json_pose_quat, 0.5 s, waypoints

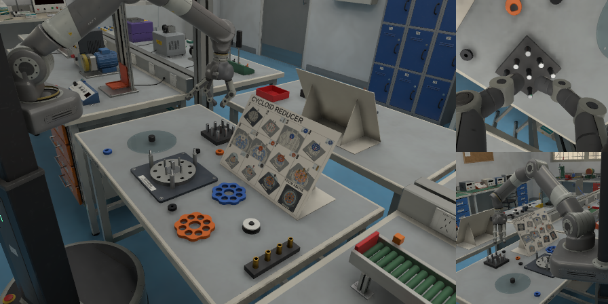R 623 -318 191, -3 5 -100, -34 94 6, 11, tips 0 -22 174, 30 121 160, 0 13 175, -30 121 160. Base. Camera -510 -1119 722, 73 48 -48, 56 -83 2
{"arm": {"position": [0.623, -0.318, 0.191], "rotation": [0.011, 0.172, -0.985, -0.026], "gripper": 0.011, "thumb": [0.000, -0.022, 0.174], "index": [0.030, 0.121, 0.160], "middle": [0.000, 0.013, 0.175], "ring": [-0.030, 0.121, 0.160]}, "base": [0.000, 0.000, 0.000]}

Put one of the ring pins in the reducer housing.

{"arm": {"position": [0.622, -0.319, 0.065], "rotation": [0.002, 0.177, -0.984, -0.022], "gripper": 0.023, "thumb": [0.000, -0.025, 0.176], "index": [0.030, 0.124, 0.157], "middle": [0.000, 0.022, 0.178], "ring": [-0.030, 0.124, 0.157]}}
